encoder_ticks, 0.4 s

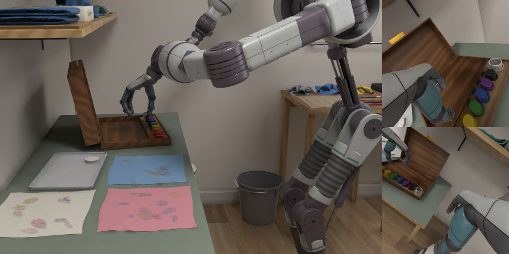R joints 11 124 -31 123 35 -8 81, 518 -528 209, -1 0 -100, 100 9 -1, 62, tips 21 2 153, 21 114 155, 8 55 93. L joints 90 24 -87 97 39 -65 59, 739 -101 114, 1 1 -100, -93 37 -1, 59, tips 21 -18 153, 30 -98 154, 6 -98 154. Torso joints 498. Base. Camera 712 1601 553, -10 -95 -29, -99 11 0
2171,3461,1691,3444,2442,1952,2968,62,21,2,153,21,114,155,8,55,93,3076,2319,1056,3151,2493,1305,2721,59,21,-18,153,30,-98,154,6,-98,154,498,0,0,2048

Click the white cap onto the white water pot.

2168,3462,1693,3443,2443,1951,2968,62,21,1,153,21,114,155,8,55,93,3097,2448,1046,3145,2651,1462,2458,61,21,-17,153,30,-98,154,6,-99,154,498,0,0,2048
